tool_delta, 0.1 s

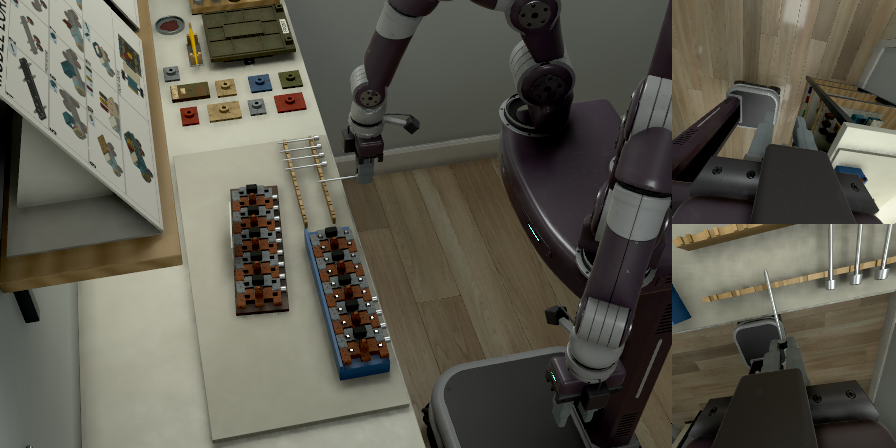R 53 1281 1366, -2 100 1, -20 -1 98, 11. L 348 1186 750, 0 100 1, -98 0 -20, 30. Base. Camera 1331, 0 72 69, 100 0 0

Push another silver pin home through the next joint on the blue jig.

R458435498501499500489 L501499500500500500500 B500500500
